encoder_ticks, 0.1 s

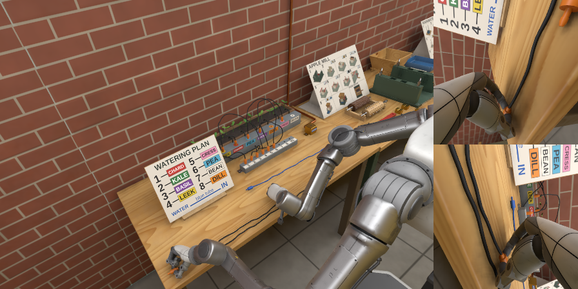R joints 70 -13 -106 71 35 -107 87, 514 153 7, 14 -66 -74, 99 16 5, 6, tips 16 30 122, 20 57 123, 7 48 68, -11 46 60. L joints -6 51 -5 87 0 -42 13, 511 729 7, 5 67 -74, -100 2 -5, 2, tips 18 -38 122, 20 -62 123, 7 -48 68, -11 -46 60. Torso joints 762. Base. Camera -105 800 1003, 70 -39 -60, -56 -82 -12
2849,1903,846,2860,2449,831,3038,6,16,30,122,20,57,123,7,48,68,-11,46,60,1974,2626,1989,3042,2044,1574,2193,2,18,-38,122,20,-62,123,7,-48,68,-11,-46,60,762,0,0,2048

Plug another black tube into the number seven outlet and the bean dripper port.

2847,1901,843,2855,2448,835,3038,10,15,27,122,19,61,123,7,47,68,-11,46,60,1975,2626,1988,3039,2045,1575,2193,0,20,-59,112,23,-43,111,7,-48,68,-11,-46,61,761,0,0,2048
